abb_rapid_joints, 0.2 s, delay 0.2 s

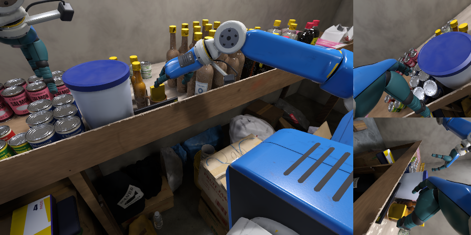R joints -17 97 32 116 113 -46 -62, 517 -365 207, 61 -15 -78, 32 95 7, 55, tips 15 -1 124, 16 94 125, 6 44 74. L joints 102 30 -58 80 67 -97 67, 608 -63 281, 0 0 -100, -100 0 0, 96, tips 15 12 123, 21 -106 124, 4 -106 125. Torso joints 643. Base. Head -40 39. Camera 119 -58 470, 60 -50 -63, -64 -77 0
T_ROB_R: MoveAbsJ [-17.2,97.0,31.8,115.8,113.0,-46.1,-61.8], vmax, fine, tool0;
T_ROB_R: g_MoveTo 54.6;
T_ROB_R: Set_thumb [15.3,-0.6,124.3];
T_ROB_R: Set_index [15.6,94.2,125.5];
T_ROB_R: Set_middle [6.1,43.6,74.4];
T_ROB_L: MoveAbsJ [102.1,29.9,-57.8,79.8,66.6,-97.1,66.9], vmax, fine, tool0;
T_ROB_L: g_MoveTo 96.0;
T_ROB_L: Set_thumb [15.2,12.0,123.1];
T_ROB_L: Set_index [21.2,-105.7,124.2];
T_ROB_L: Set_middle [4.1,-106.2,125.3];
Set_torso [643.4];
Set_base [0.0,0.0,0.0];
Set_head [-39.7,38.8];

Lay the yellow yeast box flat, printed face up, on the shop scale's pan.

T_ROB_R: MoveAbsJ [-17.1,115.7,14.8,106.9,150.2,-32.0,-103.6], vmax, fine, tool0;
T_ROB_R: g_MoveTo 54.3;
T_ROB_R: Set_thumb [15.3,-1.0,124.4];
T_ROB_R: Set_index [15.6,94.4,125.5];
T_ROB_R: Set_middle [6.1,43.8,75.1];
T_ROB_L: MoveAbsJ [102.0,30.1,-57.7,80.1,66.7,-97.1,67.0], vmax, fine, tool0;
